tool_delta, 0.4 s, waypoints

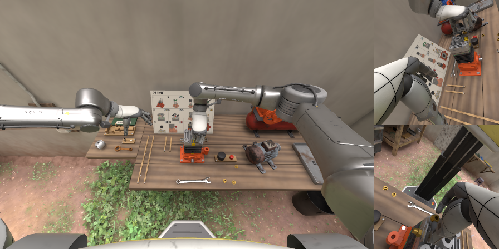R 67 561 394, 0 100 0, -10 0 -99, 11, tips 17 32 122, 18 70 124, 7 47 80, -11 44 71. L -233 501 414, 0 100 0, -79 0 -62, 104, tips 9 10 133, 25 -111 135, 7 -113 136, -11 -113 132. Base. Head 0 49. Camera 781, 0 75 66, 100 0 0

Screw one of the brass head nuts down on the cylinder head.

R498500500500501505491t501506500i501493500m500500500r500500499 L499501500500500500499t500499500i500499500m500500500r500500500 B500500500
